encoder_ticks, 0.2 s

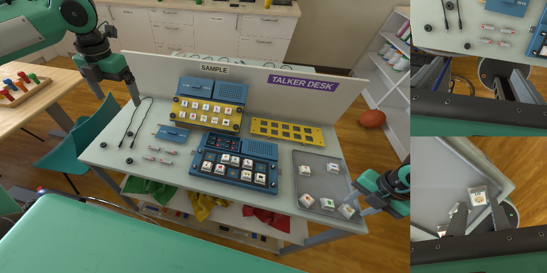R joints 90 80 -104 129 -98 79 -89, 407 -375 56, -1 1 -100, -66 -75 0, 36. L joints 118 73 -98 121 107 -102 50, 445 363 278, 0 0 -100, 0 -100 0, 110. Torso joints 582. Base. Camera 129 20 570, 63 17 -76, 26 -97 0
3077,2960,861,3517,932,2949,1038,36,3392,2873,936,3423,3267,888,2612,110,582,0,0,2048

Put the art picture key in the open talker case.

3055,2955,852,3513,910,2927,1042,36,3392,2873,936,3423,3267,888,2612,110,582,0,0,2048
